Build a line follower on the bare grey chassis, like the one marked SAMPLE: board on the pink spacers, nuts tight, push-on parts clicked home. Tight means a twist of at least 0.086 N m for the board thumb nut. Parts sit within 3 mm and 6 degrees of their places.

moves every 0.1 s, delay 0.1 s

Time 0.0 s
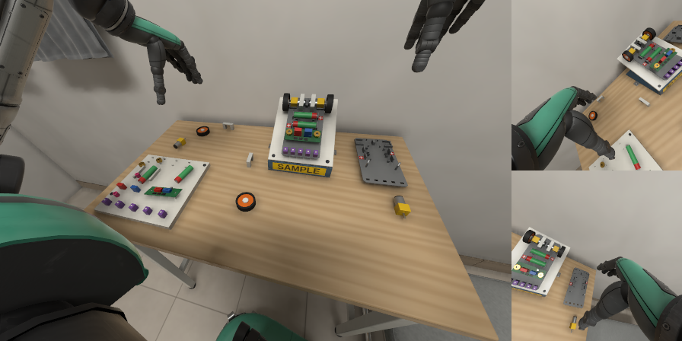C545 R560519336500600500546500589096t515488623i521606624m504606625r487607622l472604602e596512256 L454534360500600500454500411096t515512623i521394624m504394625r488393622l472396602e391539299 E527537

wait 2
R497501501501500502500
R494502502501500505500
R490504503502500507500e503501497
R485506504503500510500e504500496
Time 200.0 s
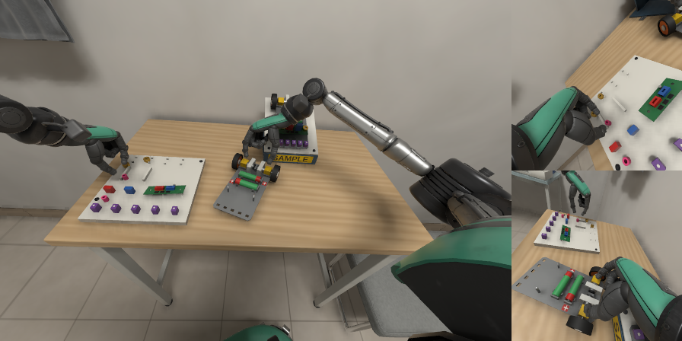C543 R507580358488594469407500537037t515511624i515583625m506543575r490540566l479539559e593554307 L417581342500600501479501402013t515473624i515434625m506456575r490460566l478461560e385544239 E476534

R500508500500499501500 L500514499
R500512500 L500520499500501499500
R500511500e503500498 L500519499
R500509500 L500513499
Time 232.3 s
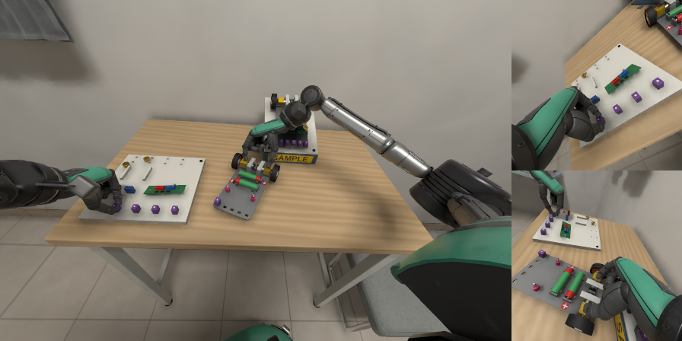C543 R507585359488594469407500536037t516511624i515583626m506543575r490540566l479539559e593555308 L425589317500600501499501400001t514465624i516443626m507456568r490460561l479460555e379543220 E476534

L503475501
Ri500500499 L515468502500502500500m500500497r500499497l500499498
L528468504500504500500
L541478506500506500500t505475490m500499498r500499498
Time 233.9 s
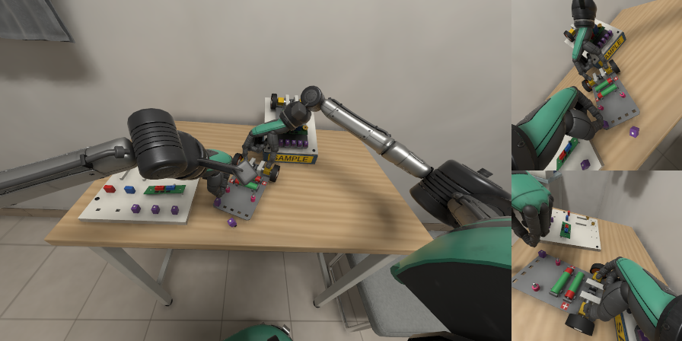C543 R507585359487594470407499536037t516511624i515582626m506543575r490540566l479539559e593555307 L485578322500600501469501405000t515460623i517451624m507455563r490457556l478459551e402543262 E476534

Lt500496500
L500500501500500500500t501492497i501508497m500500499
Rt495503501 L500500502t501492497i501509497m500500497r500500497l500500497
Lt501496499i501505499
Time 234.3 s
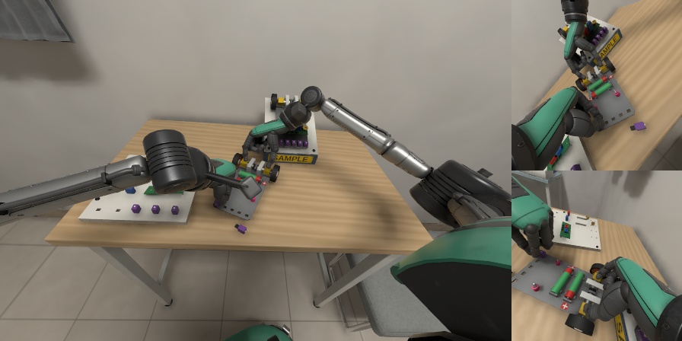C543 R507585359487594470407499536037t516511624i515582626m506543575r490540566l479539559e593555308 L488584322500600501469501405000t515460624i517449626m507456574r490460566l479461559e403546262 E476534

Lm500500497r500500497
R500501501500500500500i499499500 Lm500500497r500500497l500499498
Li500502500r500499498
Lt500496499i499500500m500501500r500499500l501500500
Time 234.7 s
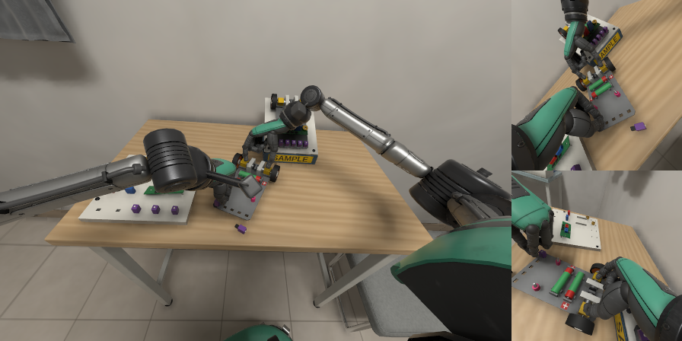C543 R507585359489594469407501536035t515512625i515582626m506543575r490540566l479539559e593555308 L488584322500600501469501405000t515461625i518450625m507456570r490460562l479460556e403546262 E476534

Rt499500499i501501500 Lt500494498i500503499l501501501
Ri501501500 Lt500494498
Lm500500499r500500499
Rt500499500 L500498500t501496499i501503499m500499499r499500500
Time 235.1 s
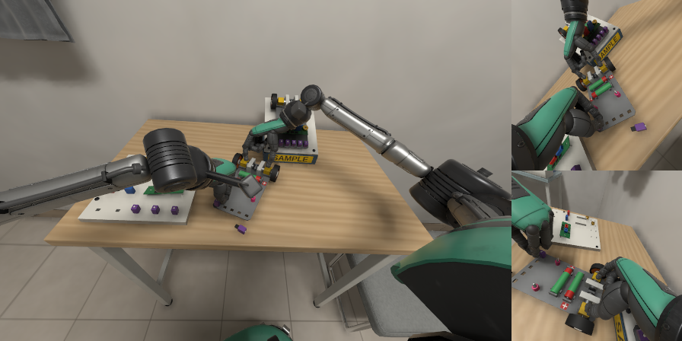C543 R507584358488594469407500536035t513513625i515582626m506543575r490540566l479539559e593555307 L488584322500600501469501405000t514459624i517448626m507457570r490459562l479461556e403546261 E476534

Rt500499500 L500493500t501498499i500501499m500500502r500500502l500500501
R500501500 L500490500t500505500i499494500m499500504r500501503l500500502
Rt500499500 L501489500t500506500i499493500m499500505r500501503l500500503
L500490500t500506500i499493500r500500502l500500502
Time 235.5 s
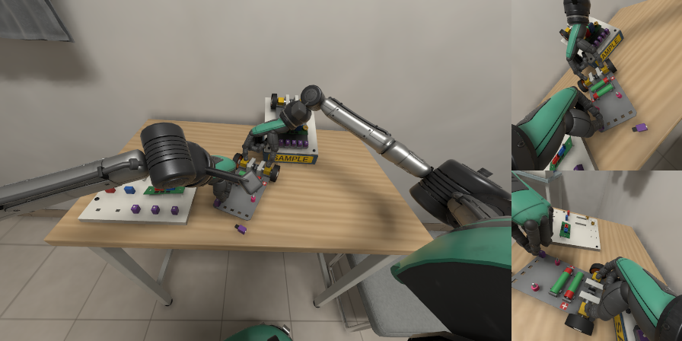C543 R507585358488594469407500536036t514512624i515583626m506543575r490540566l479539559e593555307 L488582322500600501469501405000t515460624i517448626m507457571r490459563l479461557e403545262 E476534

L500490500t500504500i499495500m500500501
Rt500498500 L500490500t501505500i499494500r500500501l500500501
L500489500i499496500
L500489500t500506500i499494500
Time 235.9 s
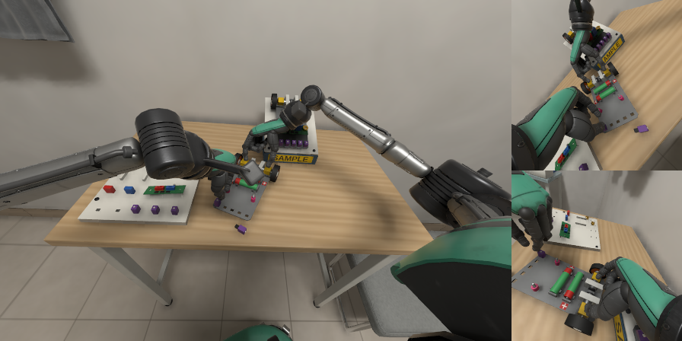C543 R507585359488594470407500536036t514512624i515583626m506543575r490540566l479539559e593555307 L488577322500600501469501405004t515467624i516440625m506456574r490460566l479461559e403543262 E476534

Rt501498500 L500490500t500506500i500494500
L500492500t500504500i500495500
hold
hold
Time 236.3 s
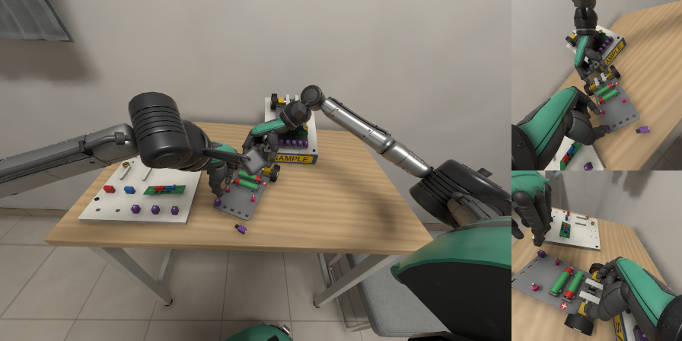C543 R507585359488594470407500536037t515511624i515583626m506543575r490540566l479539559e593555307 L488573322500600501469501405014t515473624i516433625m506457574r490460566l479461560e403541263 E476534

hold
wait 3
L501500499
hold
hold
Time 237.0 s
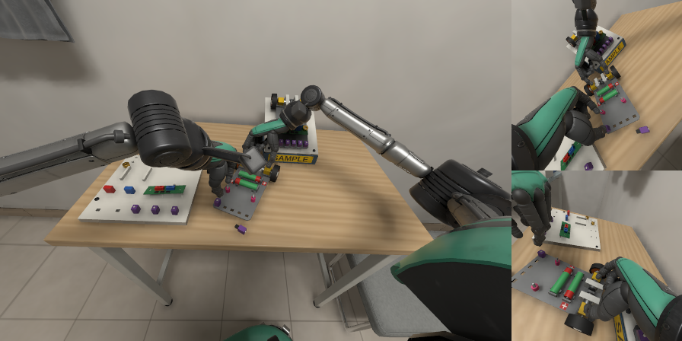C543 R507585359488594469407500536037t515511624i515583626m506543575r490540566l479539559e593555307 L488573322500600501469501405014t515474624i516432625m506457574r490460566l479461560e403541263 E476534

hold
R500497500
R500494500
R500491500
R500490500t500501500
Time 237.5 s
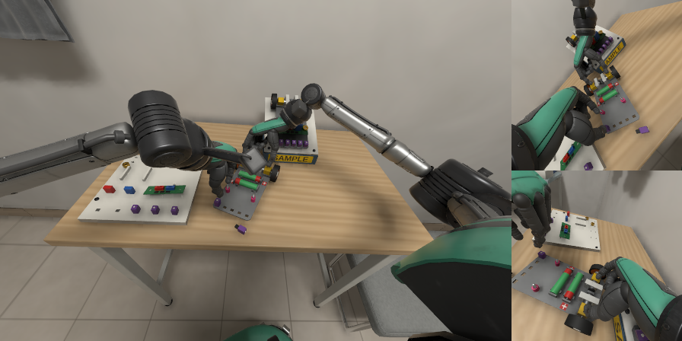C543 R507583358488594469407500536038t515510624i515583626m506543575r490540566l479539559e593554307 L488573321500600501469501405014t515474624i516432625m506457574r490460566l479461560e403541263 E476534

R500484499
R500478499
R500474500
R500476500
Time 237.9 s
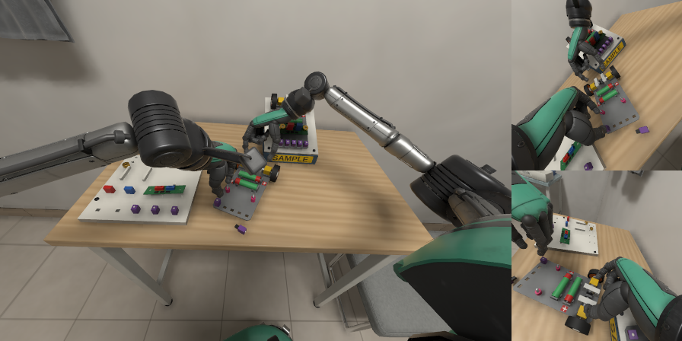C543 R507576358488594470407499536037t515511624i515583626m506543575r490540566l479539559e593553308 L488573321500600501469501405014t515474624i516432625m506457574r490460566l479461560e403541263 E476534

R500485500
hold
hold
hold
hold
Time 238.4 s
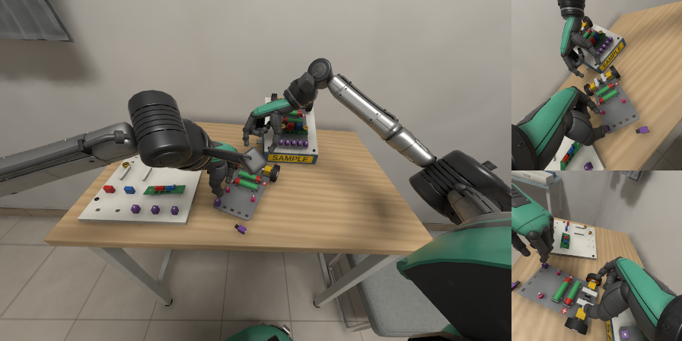C543 R507571358488594469407499536037t515511624i515583626m506543575r490540566l479539559e592551309 L488573321500600501469501405014t515474624i516432625m506457574r490460566l479461560e403541263 E476534

R500499500 L500499500
R500493499e497499499 L500493499e503503499
R500484499e494496498 L501485499e507504496
R500476499e491491497 L501477499501500500500e510501494
R500472499501500500500e489488497 L501473498e511498494
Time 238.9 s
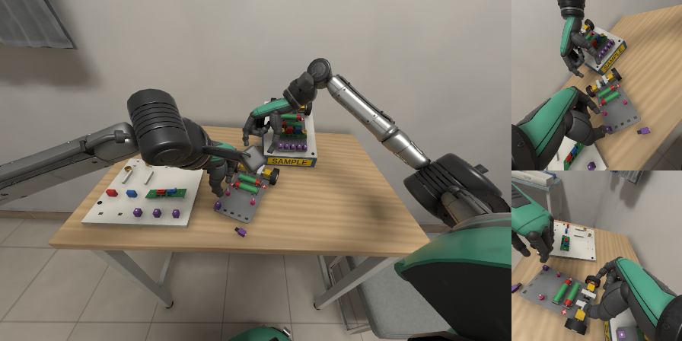C543 R507570360487594470407499536037t515511624i515583626m506543575r490540566l479539559e590554310 L487572323500600501469501405014t515474624i516432625m506457574r490460566l479461560e404546263 E476534

R500475499e490487497 L500475499e510495494
R500479500e492486497 L500479500e509492494
R500482501e492486497 L499482501e509492494
R500483501499500500500e491486497 L500483500e509494493
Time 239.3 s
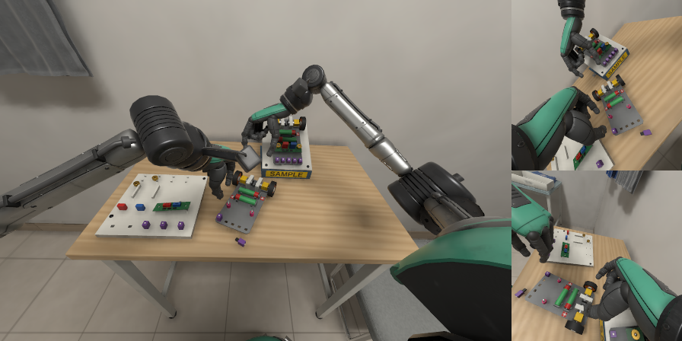C540 R505570364487595470407499536037t515511624i515583626m506543575r490540566l479539559e584559314 L485572327500600502469502405014t515474624i516432625m506457574r490460566l479461560e406554265 E476534

R500487500e491488496 L500486500e510496492
Re492493496 L500493500499500500500e510501493
Le507505496
hold
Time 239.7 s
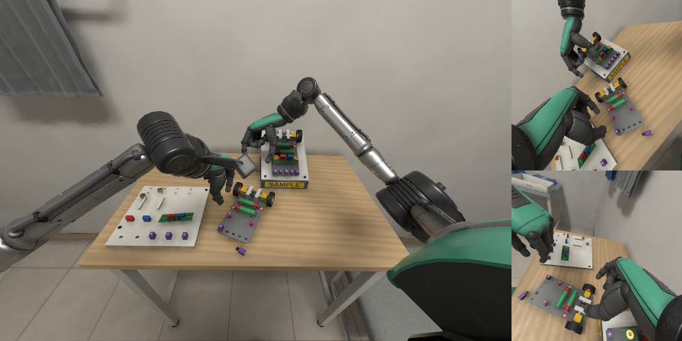C539 R503573367487594469407499536037t515511624i515583626m506543575r490540566l479539559e579563315 L484576330500600501469501405014t515474624i516432625m506457574r490460566l479461560e409560265 E476534

R499500501
L500499500
hold
B499503493
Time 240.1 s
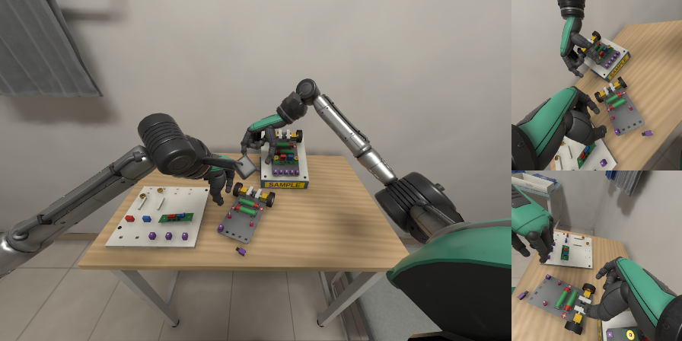C539 R503574367487594469407499536037t515511624i515583626m506543575r490540566l479539559e579563315 L484577330500600501469501405014t515474624i516432625m506457574r490460566l479461560e410562264 E476534

B498509478
B497517460
B496523447
B496525441
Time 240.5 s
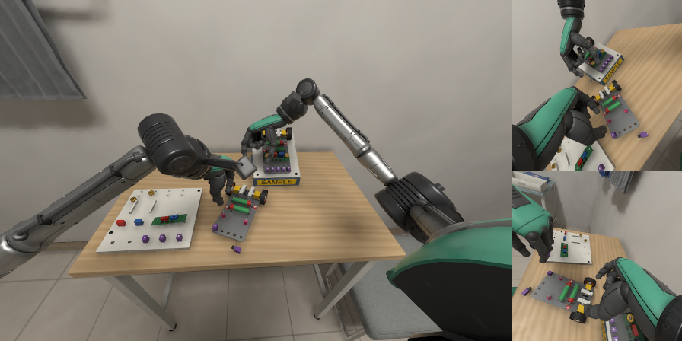C539 R503574367487594469407499536037t515511624i515583626m506543575r490540566l479539559e578563317 L484577330500600501469501405014t515474624i516432625m506457574r490460566l479461560e409562263 E476534

B496524443
B496520453
B497513469
B499505486
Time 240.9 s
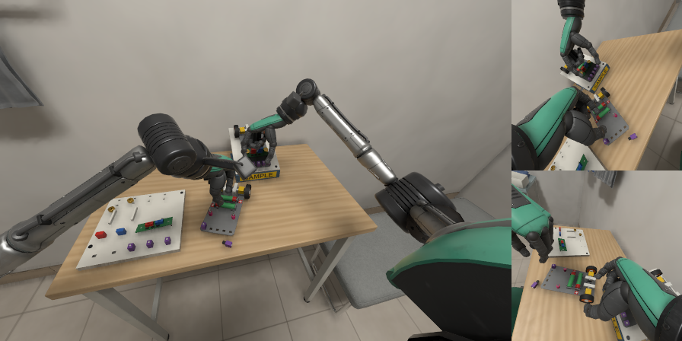C539 R503574367487594470407499536037t515511624i515583626m506543575r490540566l479539559e579563315 L484576330500600501469501405014t515474624i516432625m506457574r490460566l479461560e410562265 E476534

hold
hold
hold
hold
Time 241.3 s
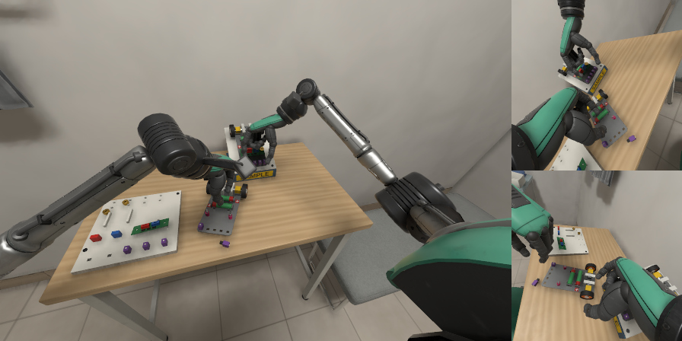C539 R503574367487594469407499536037t515511624i515583626m506543575r490540566l479539559e579563314 L484577330500600501469501405014t515474624i516432625m506457574r490460566l479461560e409562264 E476534

hold
hold
hold
L502510497502500507500
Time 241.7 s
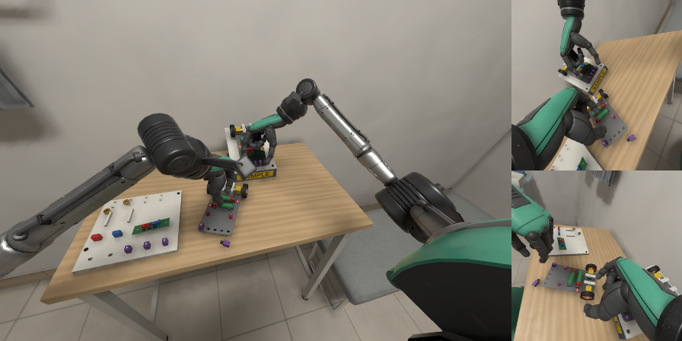C539 R503574367487594469407499536037t515511624i515583626m506543575r490540566l479539559e579563315 L484576330500600501469501405014t515474624i516432625m506457574r490460566l479461560e410562264 E476534

L504520493504500514500
L505524491506499517500t500495499i500503499m500500499r500500499l500500499
L505524492506499517500t500499500i499500500m501500500r500499500l501500500
L505523492506499518500t500496499i500503499m500500499r500500499l500500499
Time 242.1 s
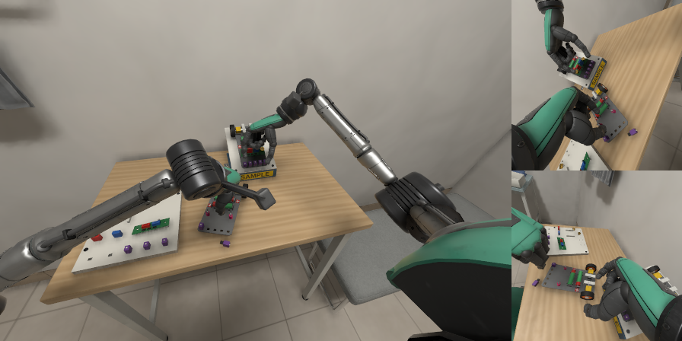C539 R503574367487594469407499536037t515511624i515583626m506543575r490540566l479539559e579563315 L484585327481598507470501405012t515472624i516434625m506457574r490460566l479461559e411562266 E476534

L504522492505500518500t500502501i500499501m500500501r500500501l500500501
L504521493505500518500t500497500i500503500m499500500r500500499l500500499
L504520494505499517500t500502501i500499501m500500501r500500501l500500501
L504519494506499517500
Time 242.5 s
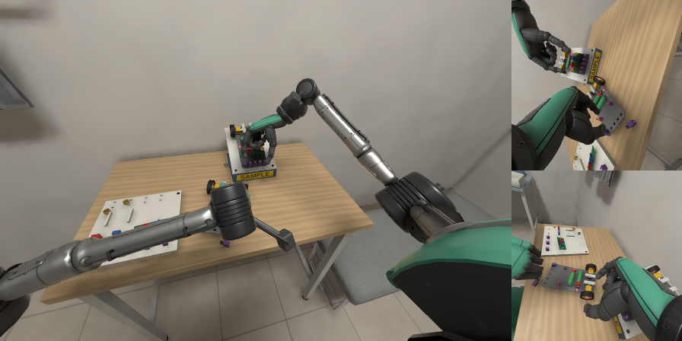C539 R503574367487594469407499536037t515511624i515583626m506543575r490540566l479539559e579563315 L485594325457589514470501404010t515471624i515434625m506457574r490460566l479461559e417561269 E476534

L503519494505500517500
L504521493505500517500e520499509
L504524492505499517500e522501508
L503523494505499515500
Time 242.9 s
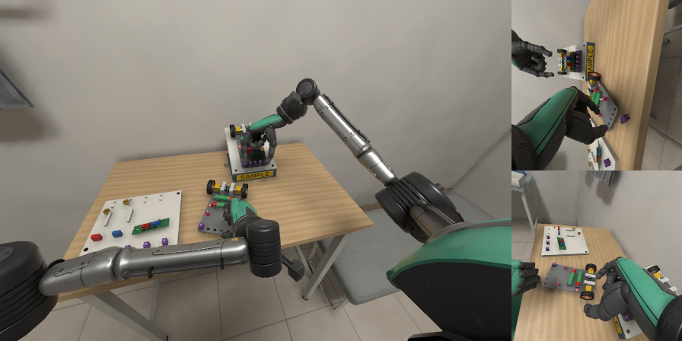C539 R503574367487594469407499536037t515511624i515583626m506543575r490540566l479539559e579563315 L486602322436575520471501404012t515472625i516433626m506457575r490460567l478461560e425561273 E476534

L502519496504500512500e516509501
L501511497e509509499
L501504498500500502500
L500500500l500500499
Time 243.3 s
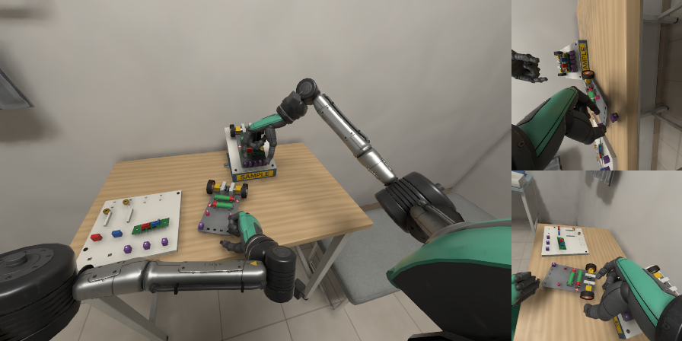C539 R503574367487594469407499536037t515511624i515583626m506543575r490540566l479539559e579563315 L486608321427564523472501404013t515472625i516433626m506457575r490460567l478461560e431564274 E476534

hold
L500502500
L499510499e500509495
L499518499e500517490
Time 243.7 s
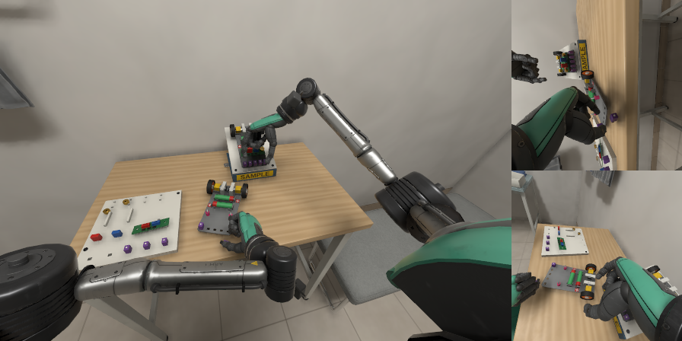C539 R503574367487594469407499536037t515511624i515583626m506543575r490540566l479539559e579563315 L486609321426564522472501404013t515473625i516433626m506457575r490460567l478461559e432564274 E476534

L499520499e501516491
L500517500500501501500
L500510500
L500503500
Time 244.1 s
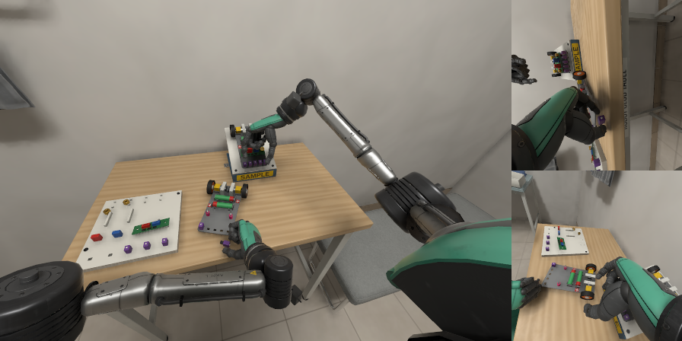C539 R503574367487594469407499536037t515511624i515583626m506543575r490540566l479539559e579563315 L486617321426563522471501404013t515473625i516433626m506457575r490460567l478461559e432570271 E476534

hold
Lt500496500i500503500
Lt500494500i500506500
hold
Lt500495500i500507500
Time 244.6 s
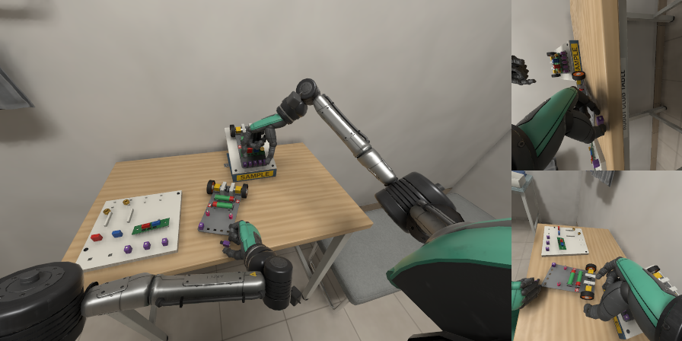C539 R503574367487594469407499536037t515511624i515583626m506543575r490540566l479539559e579563315 L486617321426563523471501404010t515471625i516434626m506457575r490460567l478461559e432570271 E476534

Lt500495500i501507500
Lt500495500i501507500
Lt500497499i501505498
Lt501491497i502511496m500500498r500500498l501500499
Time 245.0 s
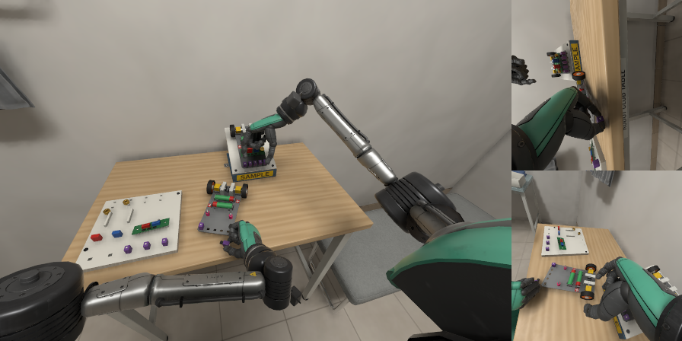C539 R503574367487594469407499536037t515511624i515583626m506543575r490540566l479539559e579563315 L486617321426563523471501404002t515466625i516441627m506457575r490460567l478461559e432570271 E476534

Lt501488496i502513495m500500497r500500497l501500497
Lt501490497i501510497m500500497
Lm500500497r500500497l501500497
Lm500500497r500500497
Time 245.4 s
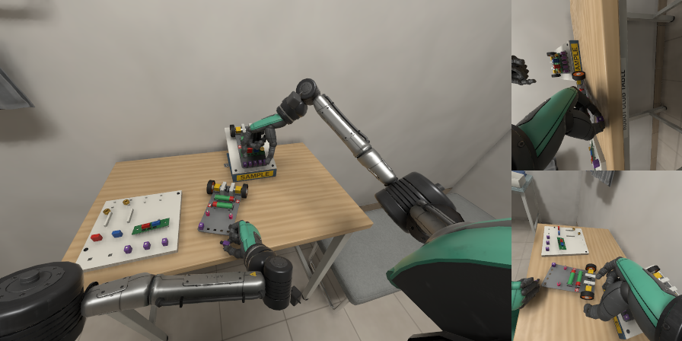C539 R503574367487594469407499536037t515511624i515583626m506543575r490540566l479539559e579563315 L486617321426563523471501404000t515465625i516443626m506456572r490460564l479461557e432570271 E476534

Lm500500497r500500497l500500498
Lm500500497r500500497l500500498
hold
L500497500m500500497r500499497l500499498
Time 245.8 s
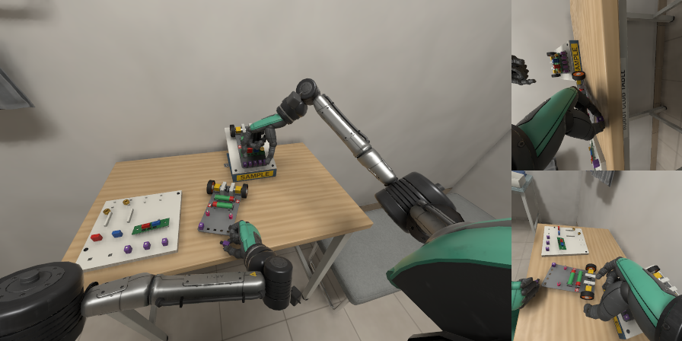C539 R503574367487594469407499536037t515511624i515583626m506543575r490540566l479539559e579563315 L486617321426563523471501404000t515465625i516443626m506456569r490460561l479461555e432570271 E476534

L500484500
L499470500t502490497m500500497l500499498
L496462499m500500497r499499498
L491462498500499499500
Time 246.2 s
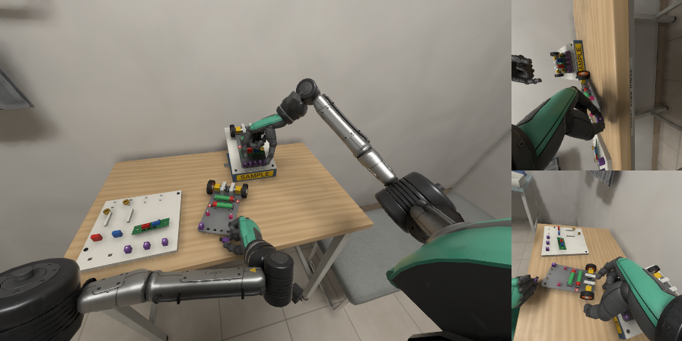C539 R503574367487594469407499536037t515511624i515583626m506543575r490540566l479539559e579563315 L486611321426563523471501404001t515465625i516443626m507456565r490459558l479460552e431568271 E476534

L488471499501494496500t501488496i502511496m500499498l500499499
L488483500501489492500t502486495i503514495r500498499
L487491500502487490500t502485495i503516494e493502497
L485494499503486489500t501491497i501509497e490486503
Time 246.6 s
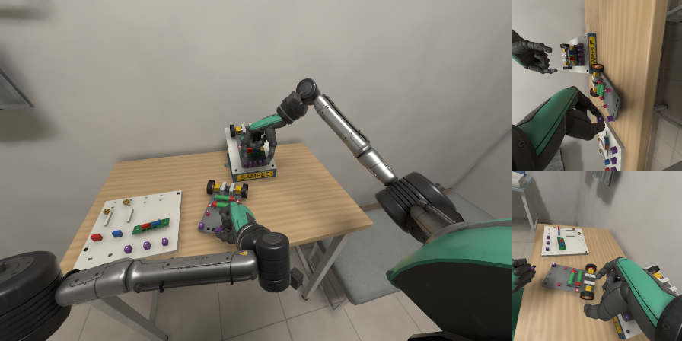C539 R503574367487594469407499536037t515511624i515583626m506543575r490540566l479539559e579563315 L482599320428567520476503403001t515465625i516443626m507455563r490459556l478459551e427566272 E476534

L483495499503485489500e486475506
L481495499503484488500t501490497i501511496e485476504
L480497498502484488500t502487496i502512495e484485499
L480498498502485488500t502489496i502510496e483492495
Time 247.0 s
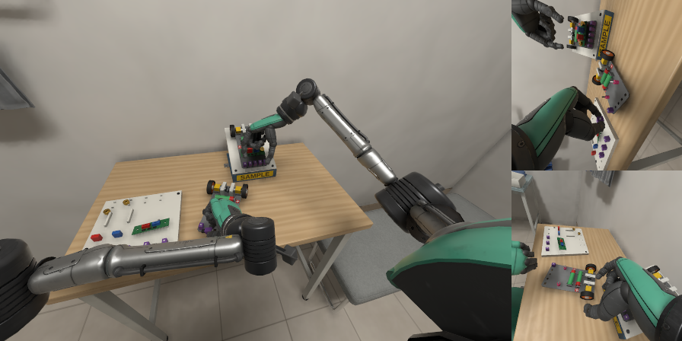C539 R503574367487594469407499536037t515511624i515583626m506543575r490540566l479539559e579563315 L476597320437577508497509400001t515465624i516443626m507455563r490457556l478458551e422559273 E476534

L480499498502485488500t502490497i502509497e482496493
L479499498503485488500i501509497e482499491
L478499498503485489500t501491497e482502489
L479499498502485489500i501510497e483504487
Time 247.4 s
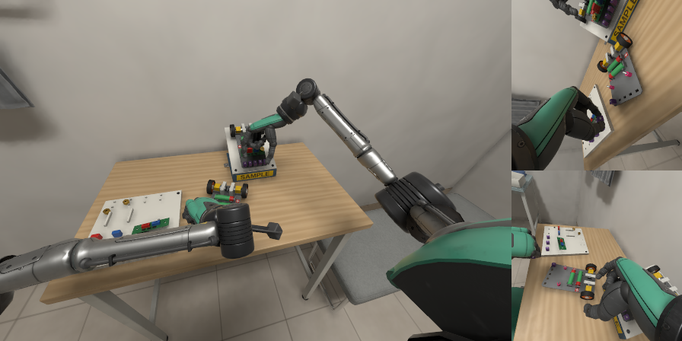C539 R503574367487594469407499536037t515511624i515583626m506543575r490540566l479539559e579563315 L467597318453588498524511404001t516464624i516442626m507455563r490457556l478458551e414556270 E476534

L479499498502485488500e483503487
L479499498503485488500e482501486
L479499497503485489500
L479499497502485489500
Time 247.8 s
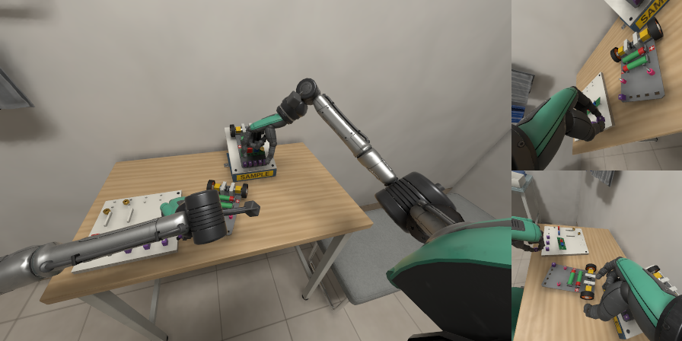C539 R503574367487594469407499536037t515511624i515583626m506543575r490540566l479539559e579563315 L459597317470595493546508412001t515465624i516442626m507455562r490457556l478458551e406557264 E476534

L478500497502485489500
L478499497503485489500
L479499497505485490500
L480500496507486492500
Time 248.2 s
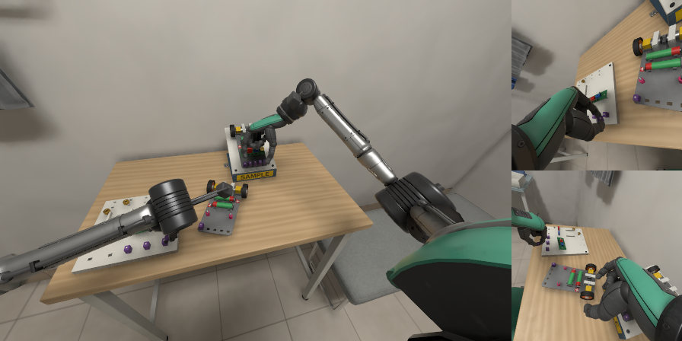C539 R503574367487594469407499536037t515511624i515583626m506543575r490540566l479539559e579563315 L450597316488599492565502424001t515465624i516442626m507455562r490457556l478458551e400561257 E476534

L480500495510486495500
L480500495511485497500
L481500495511485497500e489502483
L481500496512485497500
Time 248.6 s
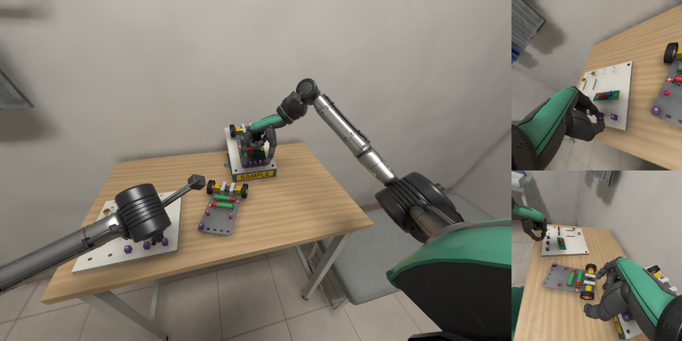C539 R503574367487594469407499536037t515511624i515583626m506543575r490540566l479539559e579563315 L442597315498600504580504440001t515465624i516442626m507455562r490457556l478458551e395563248 E476534

L480500496512485497500
L480500495512485497500
L481500495511485497500
L481500495511485497500
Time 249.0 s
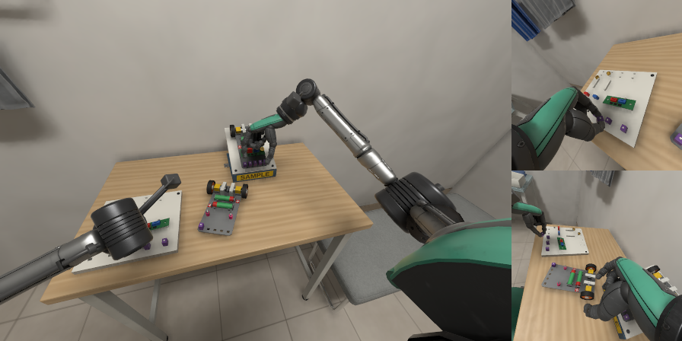C539 R503574367487594469407499536037t515511624i515583626m506543575r490540566l479539559e579563315 L434597314500598521591508460001t515465624i516442626m507455562r490457556l478458551e391565241 E476534

L481501495512485497500
L481501495512485497500
L481500496512485497500
L482500496511485497500e495501487
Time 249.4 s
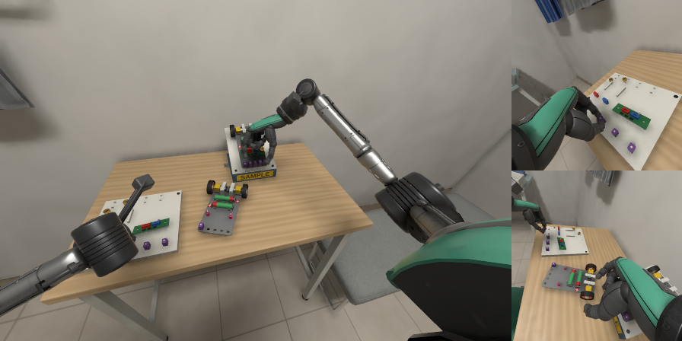C539 R503574367487594469407499536037t515511624i515583626m506543575r490540566l479539559e579563315 L426597312499593538598509483001t515465624i516442626m507455562r490457556l478458551e389567234 E476534

L482502495511486497500e496501488
L483503496512486497500e497502488
L484505496512485497500
L486505497511485497500
